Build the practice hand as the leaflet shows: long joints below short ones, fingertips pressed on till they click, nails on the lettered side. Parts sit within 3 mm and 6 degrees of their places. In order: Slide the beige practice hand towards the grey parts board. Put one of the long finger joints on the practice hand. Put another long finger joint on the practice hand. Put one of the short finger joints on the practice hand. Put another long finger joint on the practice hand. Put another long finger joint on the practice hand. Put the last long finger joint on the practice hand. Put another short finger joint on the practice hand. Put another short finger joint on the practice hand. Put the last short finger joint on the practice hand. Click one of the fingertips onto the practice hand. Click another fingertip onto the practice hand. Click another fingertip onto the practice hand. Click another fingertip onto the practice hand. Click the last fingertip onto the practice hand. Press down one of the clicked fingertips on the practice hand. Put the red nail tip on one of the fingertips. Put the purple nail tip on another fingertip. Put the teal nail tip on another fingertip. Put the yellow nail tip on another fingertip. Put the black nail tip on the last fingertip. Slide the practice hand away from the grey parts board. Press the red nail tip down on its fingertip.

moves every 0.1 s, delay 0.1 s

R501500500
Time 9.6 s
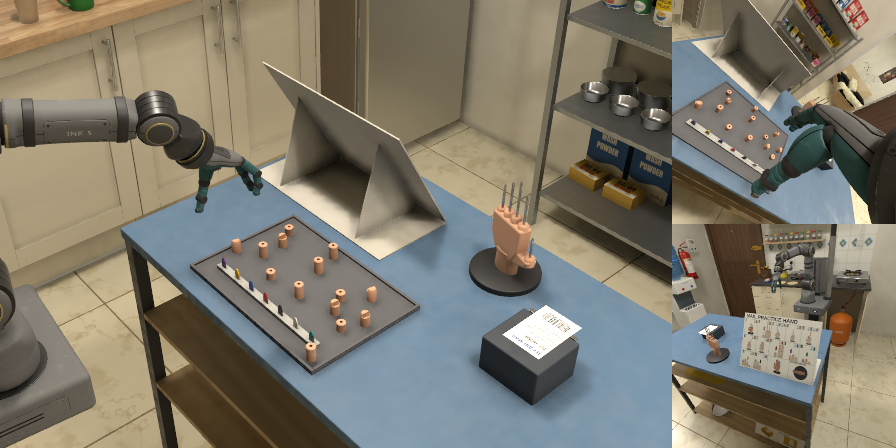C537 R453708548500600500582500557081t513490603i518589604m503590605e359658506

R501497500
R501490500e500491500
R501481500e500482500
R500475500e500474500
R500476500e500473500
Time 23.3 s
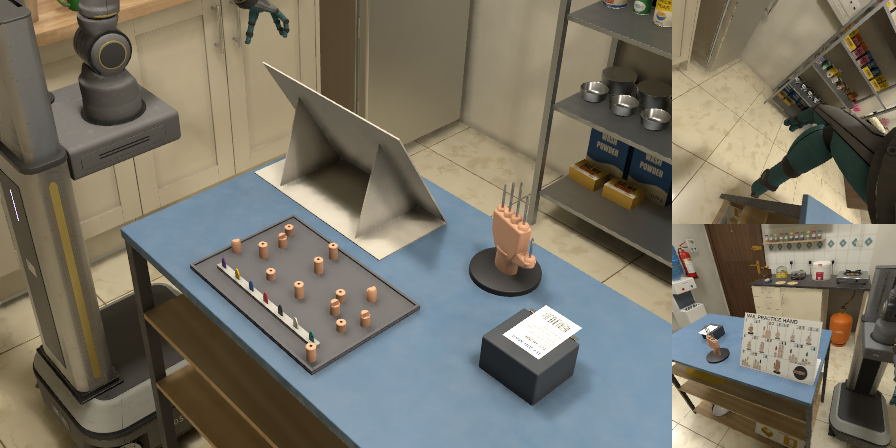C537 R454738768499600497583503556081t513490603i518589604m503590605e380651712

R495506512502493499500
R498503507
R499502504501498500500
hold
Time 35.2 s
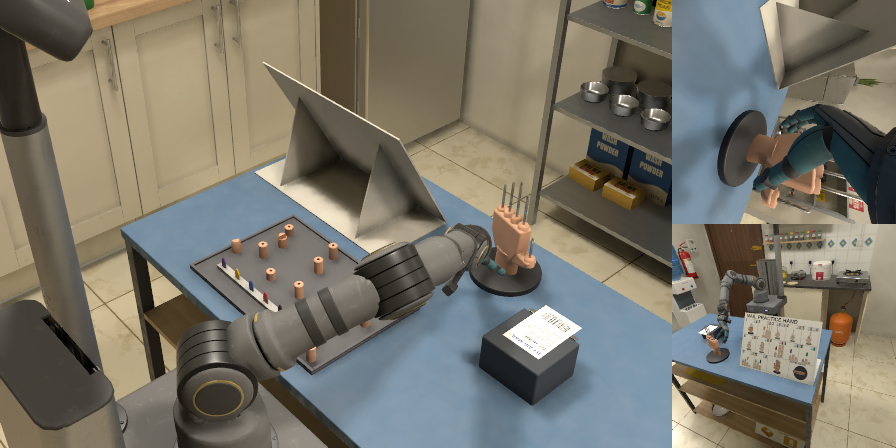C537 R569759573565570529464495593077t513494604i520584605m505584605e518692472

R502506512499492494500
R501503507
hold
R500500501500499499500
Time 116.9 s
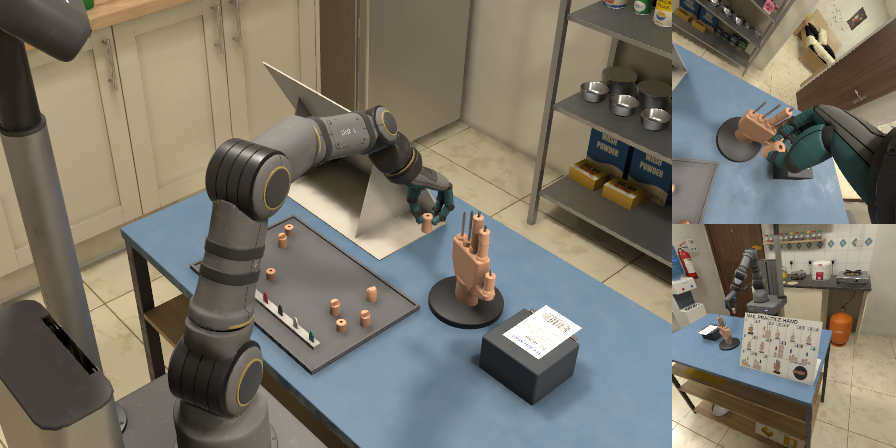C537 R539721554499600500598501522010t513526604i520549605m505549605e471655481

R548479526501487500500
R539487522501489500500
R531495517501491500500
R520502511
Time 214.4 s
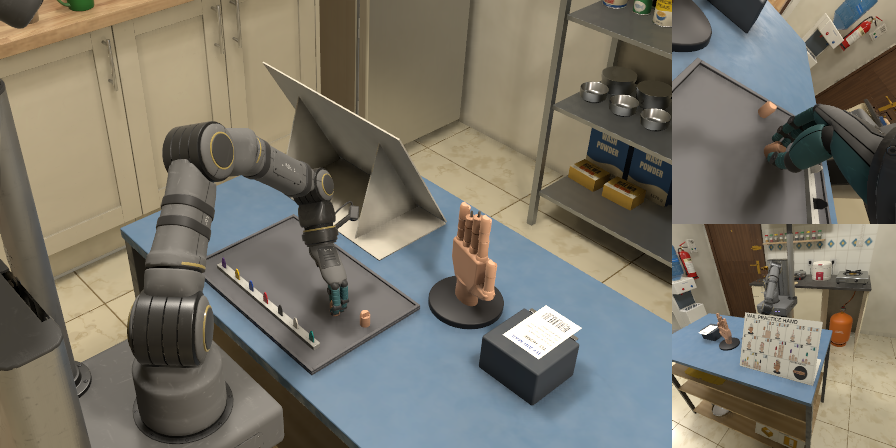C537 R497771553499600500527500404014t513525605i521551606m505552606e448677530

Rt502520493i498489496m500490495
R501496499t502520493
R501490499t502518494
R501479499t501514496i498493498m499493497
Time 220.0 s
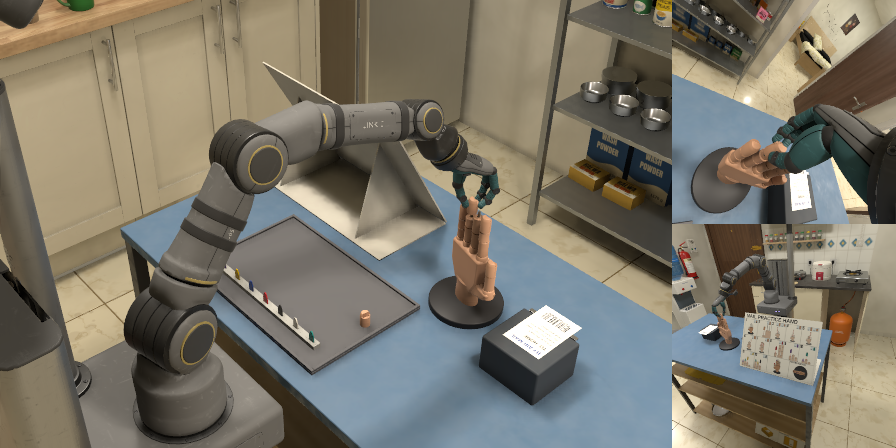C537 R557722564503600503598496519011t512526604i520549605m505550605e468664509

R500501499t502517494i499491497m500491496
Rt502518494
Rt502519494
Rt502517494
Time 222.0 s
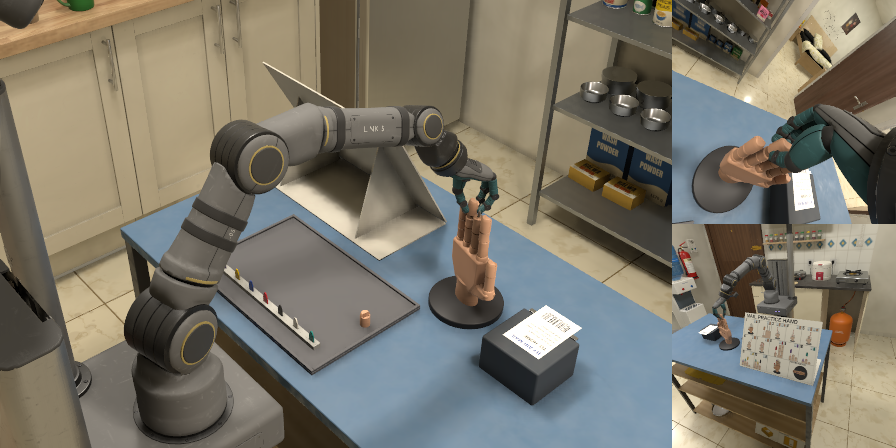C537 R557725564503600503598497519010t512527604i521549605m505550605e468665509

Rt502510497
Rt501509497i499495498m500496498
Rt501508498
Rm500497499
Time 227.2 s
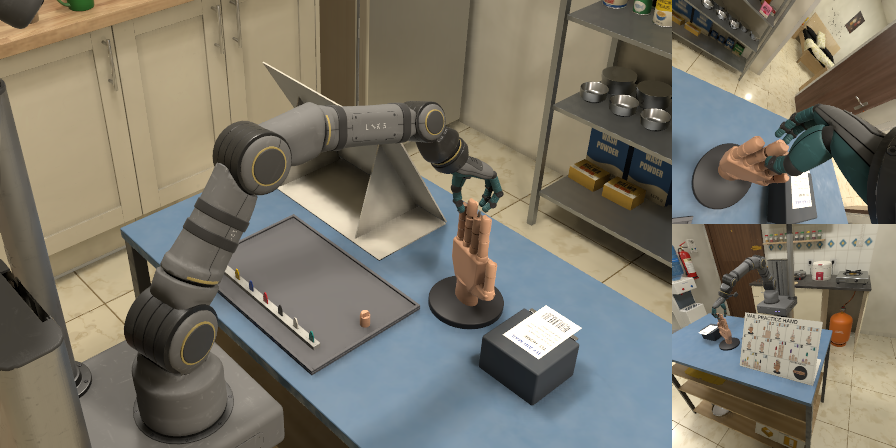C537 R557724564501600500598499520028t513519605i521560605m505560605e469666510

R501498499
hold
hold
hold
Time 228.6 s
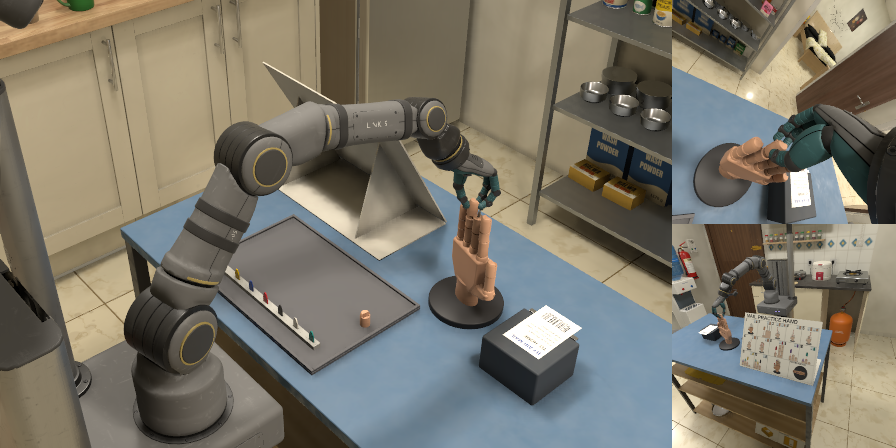C537 R557723564500600500598500520010t513529603i520552605m504552604e470666510

R501505500t502524489
R501507499
R501509499
R501510499
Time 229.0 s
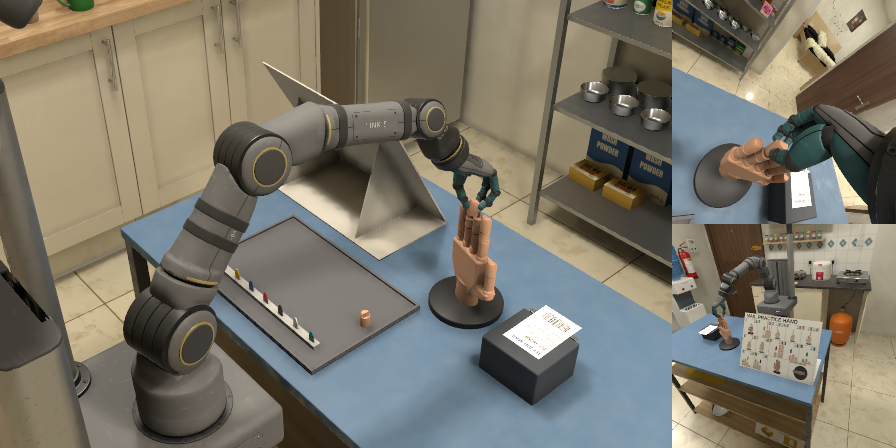C537 R557723564500600500598500520010t513529603i521551605m504552604e470666510

R501511499
R501512500
hold
hold
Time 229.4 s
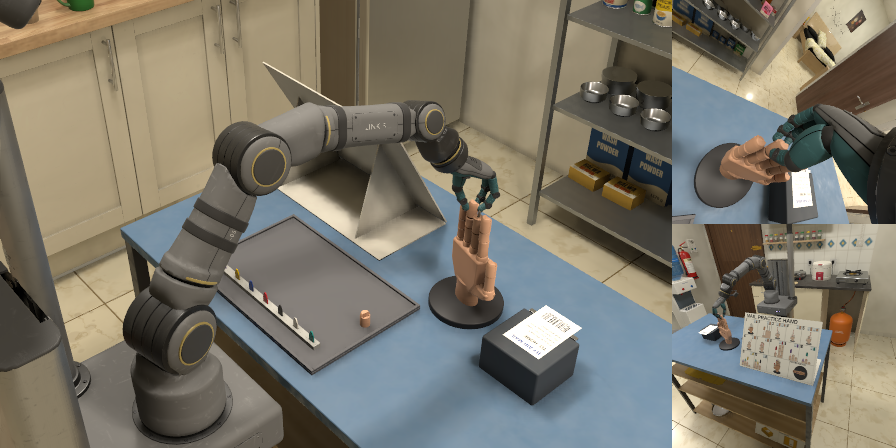C537 R557725564500600500598499520009t513530603i521551605m504553604e470666510

R502506499
R502504499
R502502499
R502500499
hold
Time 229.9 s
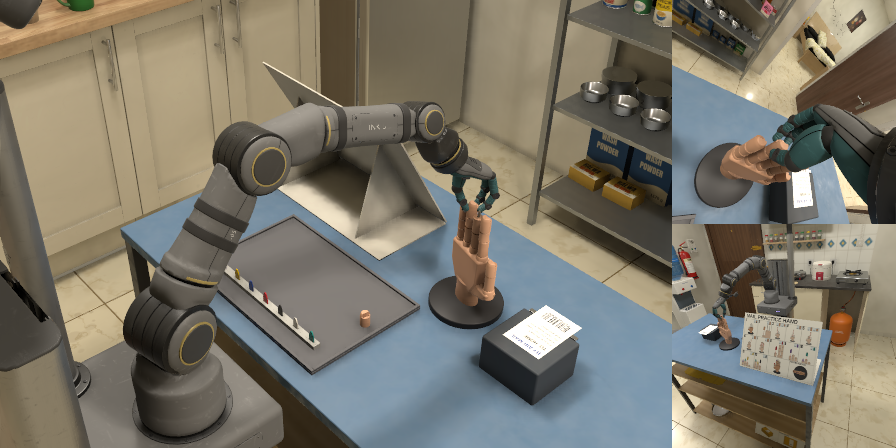C537 R557725564500600500598500520009t513529603i521551605m504552604e469666510

R502500499
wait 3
R502500500500504500500
R502500500500508500500
R502500500500512500500
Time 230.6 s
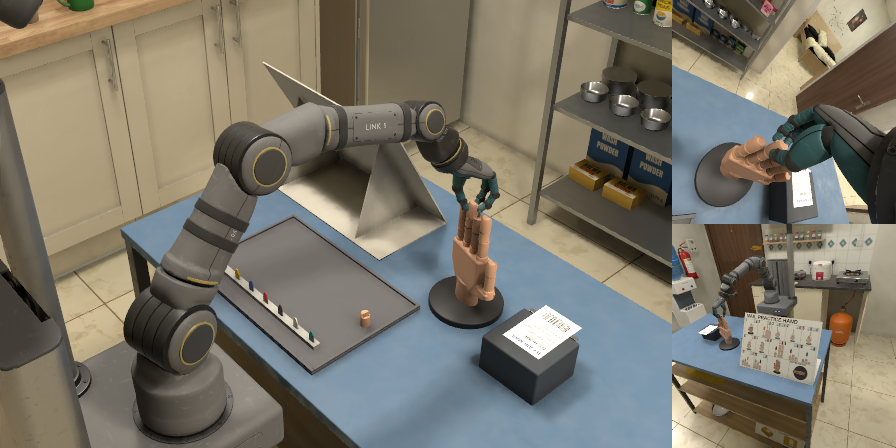C537 R557725564500600500598500519010t513529603i521550605m504552604e470666510

R502500500500512500500
R502500499500509500500
hold
hold
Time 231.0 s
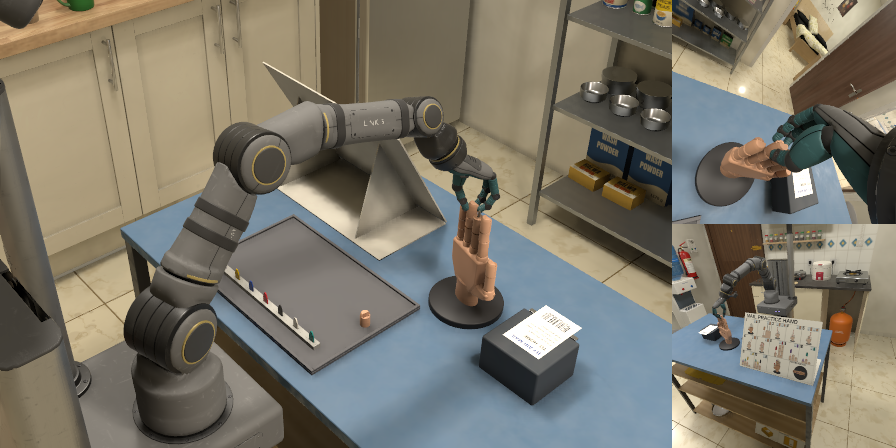C537 R557724564500600500600500508010t512529603i521550604m504553604e469667513

hold
R502500499500501500500
hold
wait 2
R501500499500494500500
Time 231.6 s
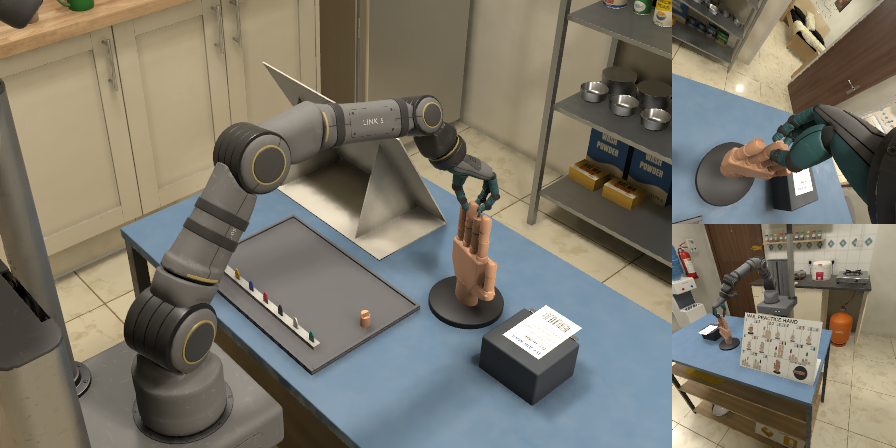C537 R557724564500600500600500506010t512529603i521550604m504553604e469668513

R501500499500489500500
R501500499500489500500
hold
hold
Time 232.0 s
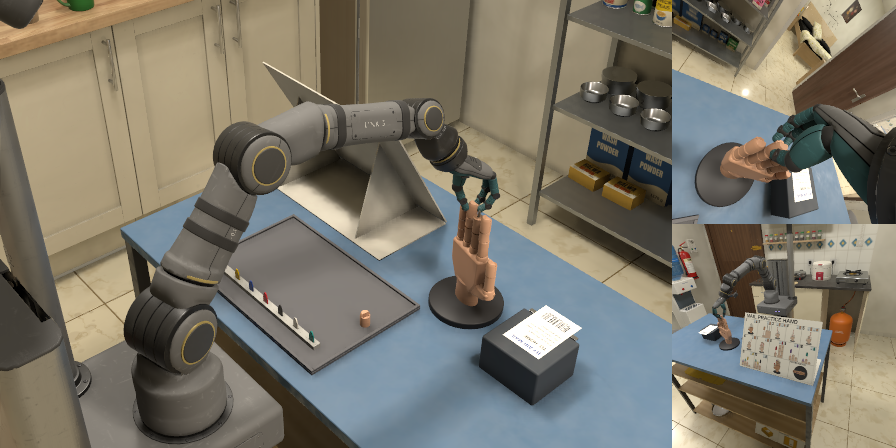C537 R557724564500600500599500515010t512529603i521550604m504553604e469667511

hold
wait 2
Rt502513496i498494498m500494498
Rt499500500i500499500m500499500
Rt500499500i500501500m500501500
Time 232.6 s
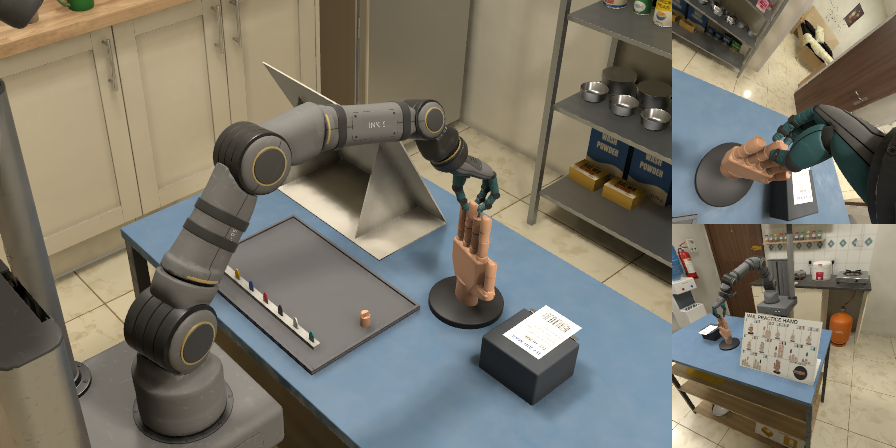C537 R557724564500600500599500516011t512528604i521551605m504553604e469666511

Rt500499500i500502500m500502500
Rt500499500i500502500m500503500
Rt500499500i500503500m500503500
Rt500493500i500506500m500506500
Rt500492500m501504500
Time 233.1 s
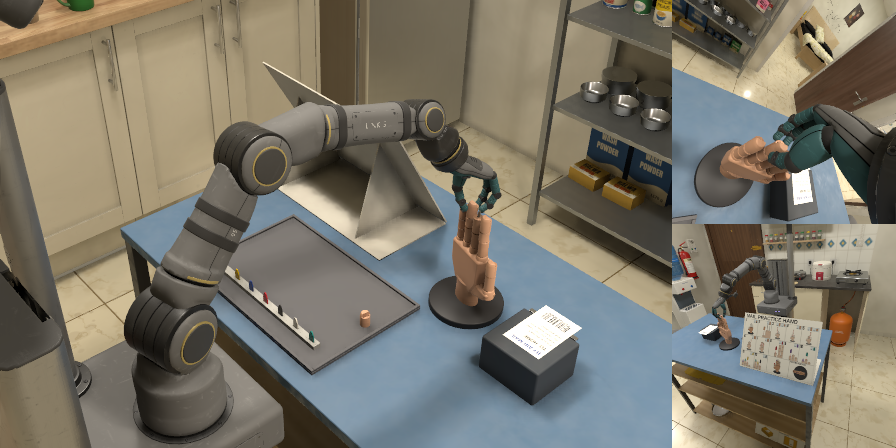C537 R557724564500600500599500516016t512525604i521553605m504556604e469666511

Ri499504500
Rt500498500i499502500
R500497499
R500493499
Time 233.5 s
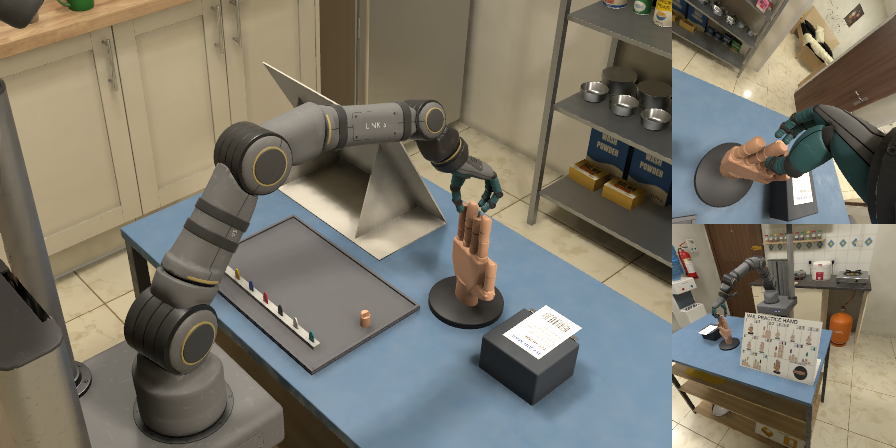C537 R557725564500600500599500516028t512518604i520559605m505560605e469666511

R500487499500501500500
R500481500500502500500
R497478499500504500500
R493478497500508500500
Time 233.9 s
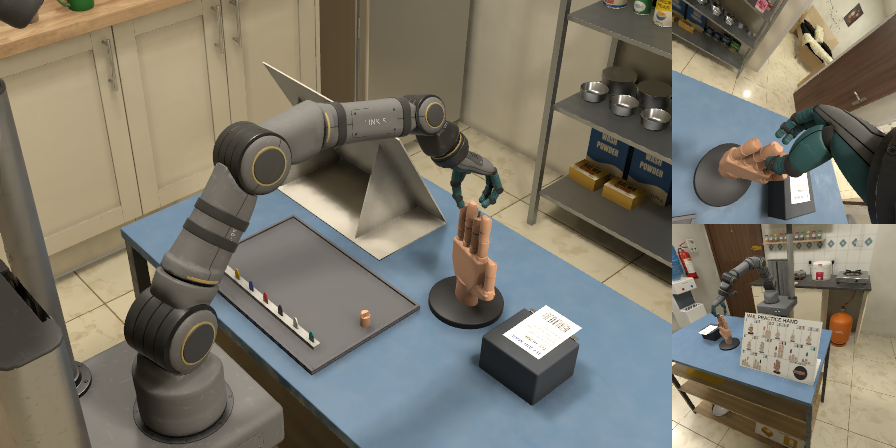C537 R557722564500600500599500516028t512519604i520559605m505560605e469666510

R487482495500511500500
R481486493500514500500
R475492491500516500500
R470498489500519500500
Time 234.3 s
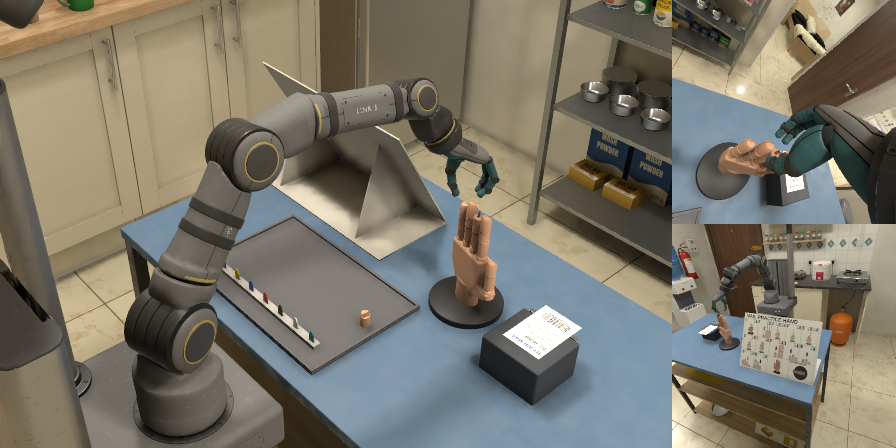C537 R554716563500600500600500506028t512519604i520559605m505560605e466664510

R466505488499522500500
R464512487499524500500
R464518487499525500500
R465523487500525500500
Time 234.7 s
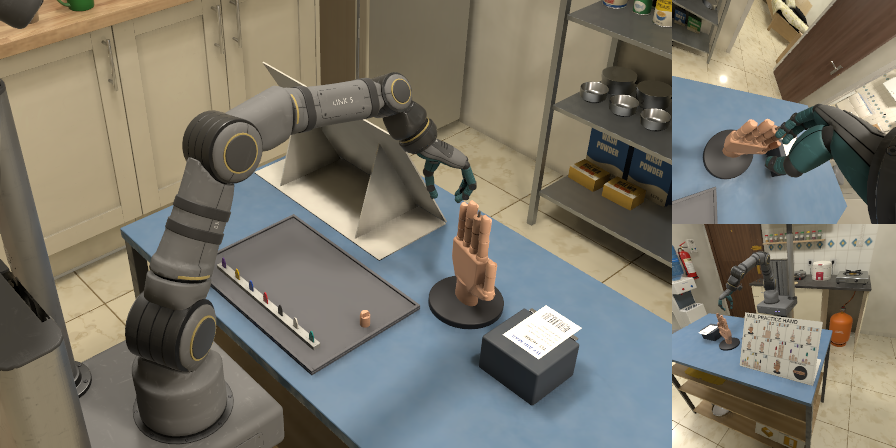C537 R543716560500600500599500484028t512519604i520559605m505560605e459661510

R466526488500525500500
R468529489500525501500
R470532490500525501500
R472534490499526501500
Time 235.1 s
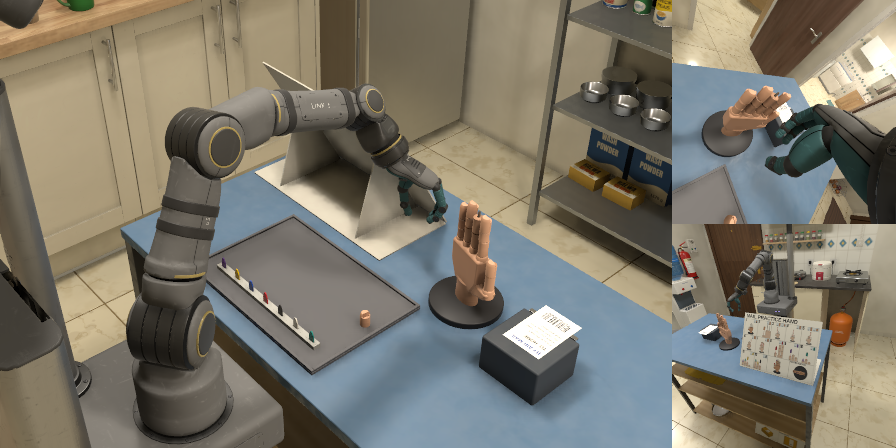C537 R532724556500600500591500458028t512519604i520559605m505560605e453660510

R473535490499526500500
R474536490499526500500
R475537491500525500500
R477537491500525500500
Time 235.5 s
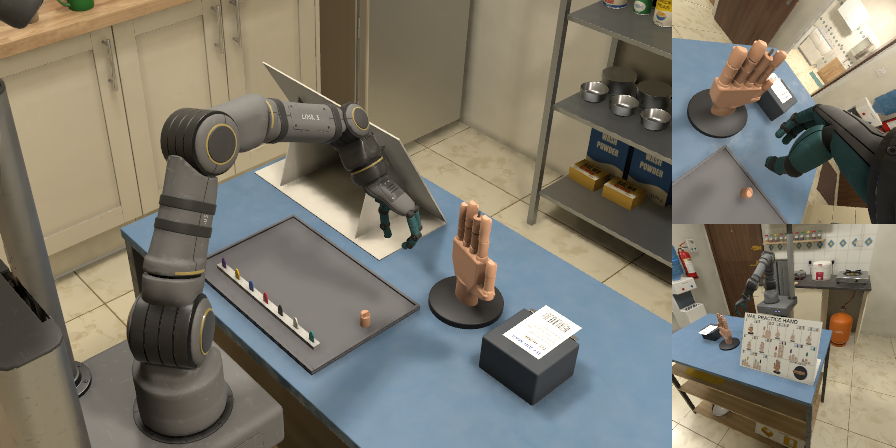C537 R524735553500600500575500434028t512519604i520559605m505560605e451662515

R478538492500525500500
R479539492500525501500
R480538492500525501500
R482536493500523501500
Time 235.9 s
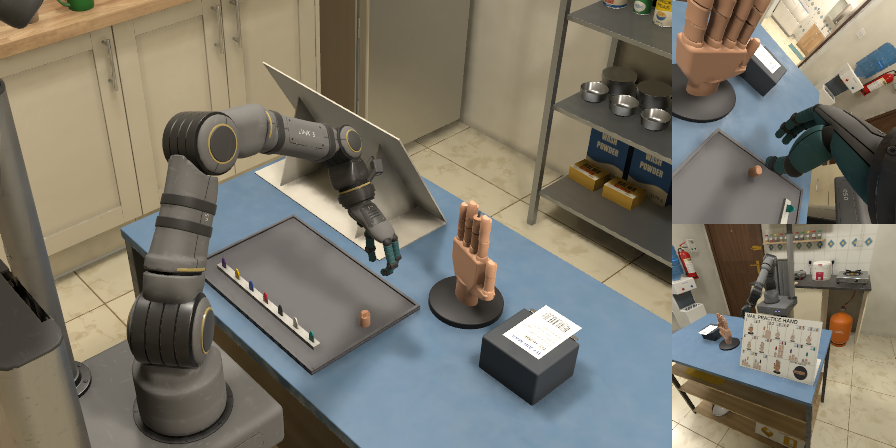C537 R516747551500600500554500416028t512519604i520559605m505560605e451666520

R485532494500521500500
R488527495500517500500
R491521496500513500500
R494515497500509500500
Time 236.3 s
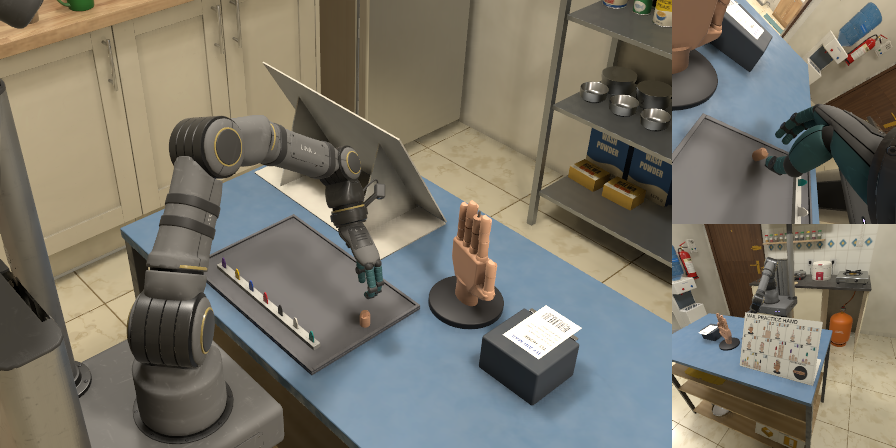C537 R511758549500600500533500406028t512519604i520559605m505560605e452671525

R497509498500506500500
hold
hold
hold
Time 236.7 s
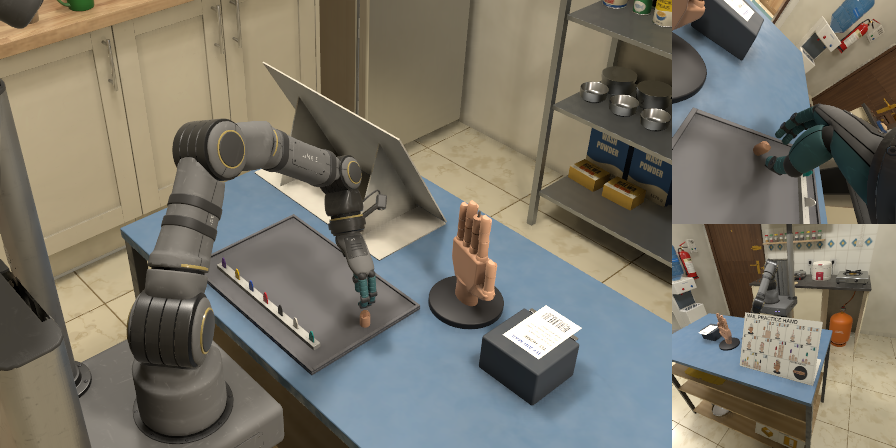C537 R509762548500600500525500403028t512519604i520559605m505560605e452673527

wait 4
R502503497
R503507494
R505512492
R505516492
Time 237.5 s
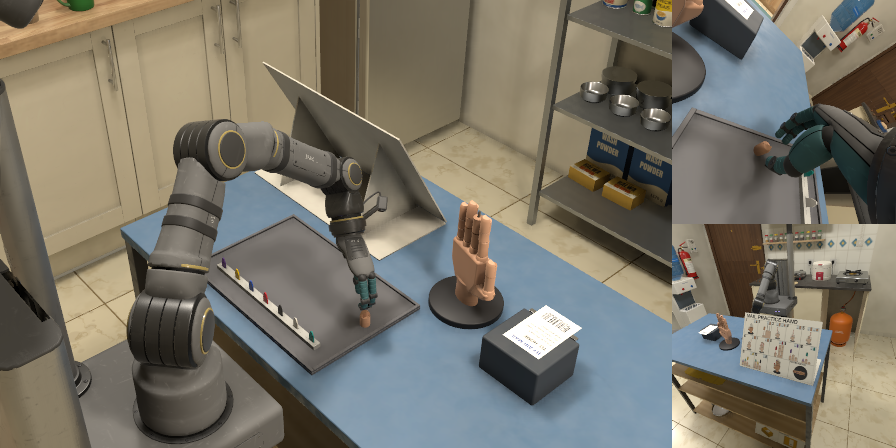C537 R510763548500600500525500403028t512519604i520559605m505560605e453673527

R504519494
R503520496
R502518498
R501513499
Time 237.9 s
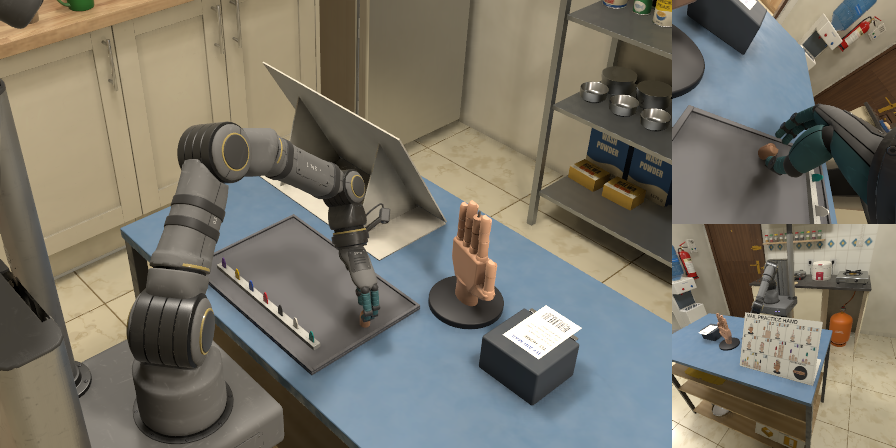C537 R511768546500600500525500403028t512519604i520559605m505560605e454676528

hold
hold
hold
hold
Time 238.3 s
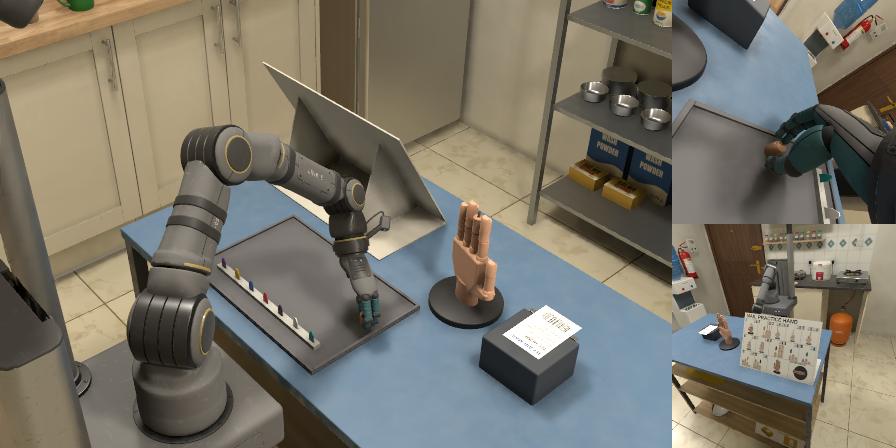C537 R511771546500600500525500403028t512519604i520559605m505560605e454677529

Rt501503500i500499500m500499500
Rt501508500i500493500m500493500
Rt500505501i500496501m500496501
Rt501507499i500498500m500498500
Rt499500500i500499500m500499500
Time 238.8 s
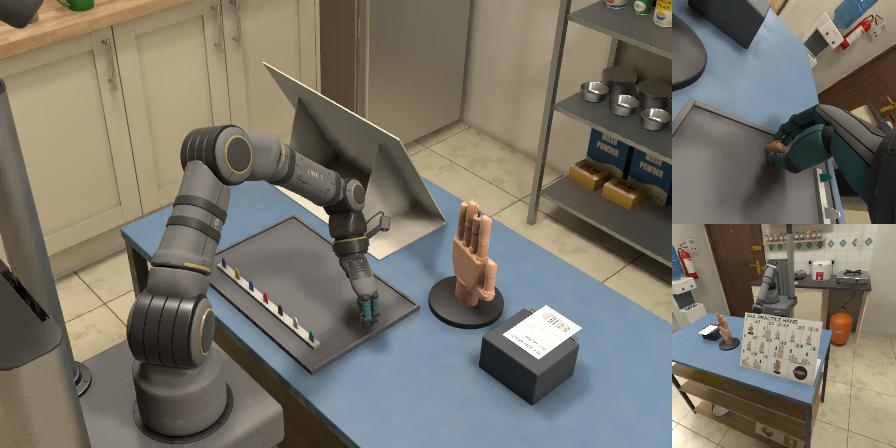C537 R511771546500600500525500403018t513524605i520555606m505555605e454677529

Rt500504500i500494500m500495500
Ri500495500m500496500
Rt500502500i500495500m500495500
Rt501508498i499497499m500497499
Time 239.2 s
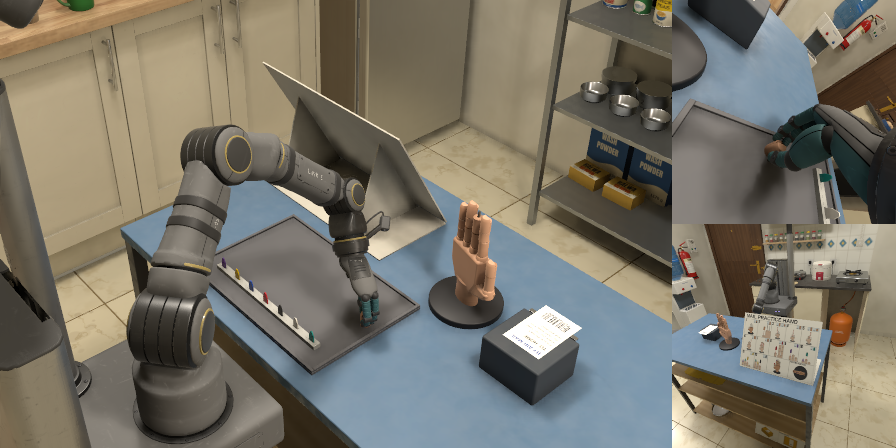C537 R511771546500600500525500403014t513526605i520552606m505553605e454677529

Rt502518494i498492497m499494497
Rt503526489i498489495m499490495
R501495499t503524489
R501489499t503525489i498486495m500489495
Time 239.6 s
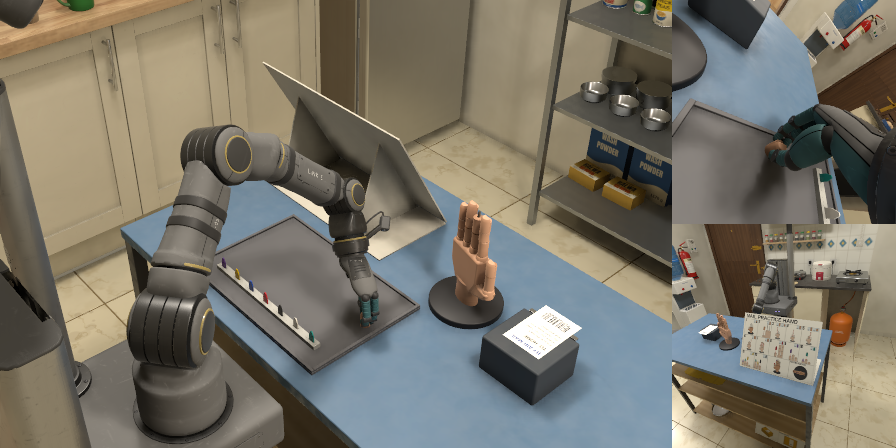C537 R511771546500600500525500403011t513529604i520552605m505552605e454677529

R500478499t502523490m500488495
R500469500
R502465500500496500500
R505466500500492501500
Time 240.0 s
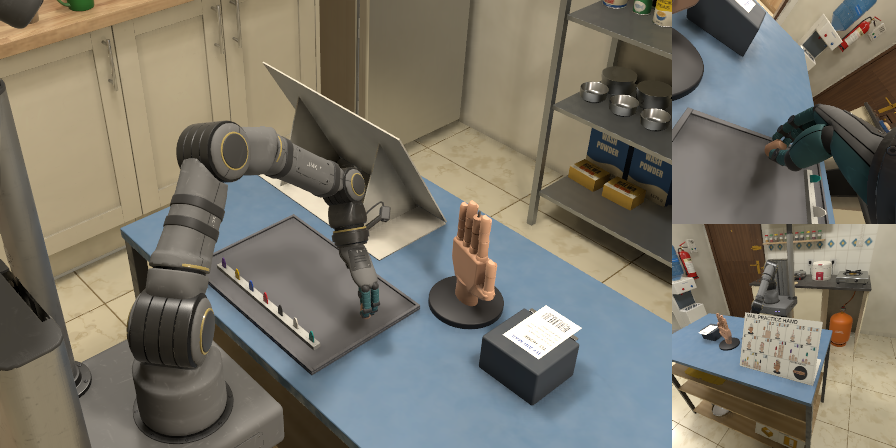C537 R511765546500600500525500403010t513529604i521552606m505552605e453674527

R510466502500486501500t502522491
R514465503500482500500
R518463504500478500500t502521492i497487495m500489495
R522462505500476500500t502520492
